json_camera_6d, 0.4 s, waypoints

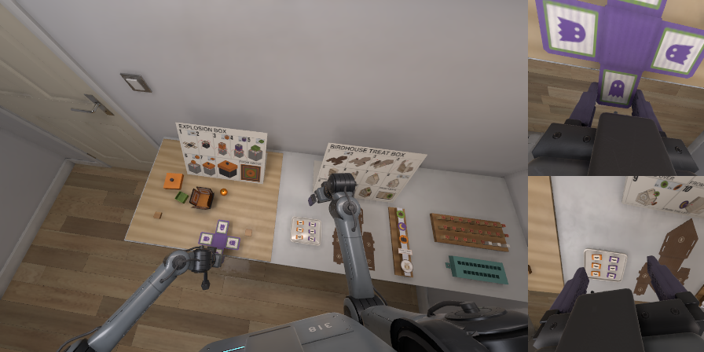R 247 101 806, 0 36 93, 98 -19 7, 94. L -217 367 851, 0 36 93, 99 13 -5, 54. Base. Camera 990, 0 -36 -93
{"right": {"position": [0.247, 0.101, 0.806], "rotation": [-0.203, -0.913, 0.355, 0.979, -0.188, 0.074], "gripper": 0.094}, "left": {"position": [-0.217, 0.367, 0.851], "rotation": [0.143, -0.922, 0.360, 0.990, 0.133, -0.054], "gripper": 0.054}, "base": [0.000, 0.000, 0.000]}

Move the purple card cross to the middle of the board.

{"right": {"position": [0.247, 0.101, 0.806], "rotation": [-0.202, -0.913, 0.355, 0.979, -0.189, 0.073], "gripper": 0.094}, "left": {"position": [-0.310, 0.371, 0.856], "rotation": [0.143, -0.924, 0.354, 0.990, 0.134, -0.051], "gripper": 0.048}, "base": [0.000, 0.000, -0.001]}
